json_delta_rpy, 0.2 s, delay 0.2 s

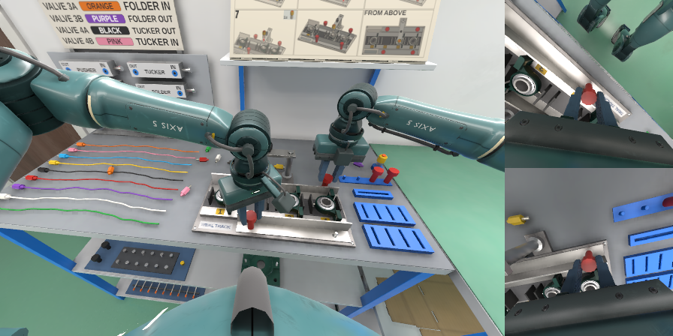R 469 -210 69, 0 0 -100, -10 -99 0, 26. L 344 4 66, -1 0 -100, -42 91 0, 26. Base. Head 0 41. Camera 113 0 413, 75 0 -66, 0 -100 0

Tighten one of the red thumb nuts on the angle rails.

{"right": {"rotation": {"roll": 0.0, "pitch": 0.0, "yaw": -23.0}, "grip": 0.00}, "left": {"position": {"x": -0.2, "y": 0.3, "z": 0.8}, "rotation": {"roll": -0.5, "pitch": -0.1, "yaw": -22.4}, "grip": 0.00}}
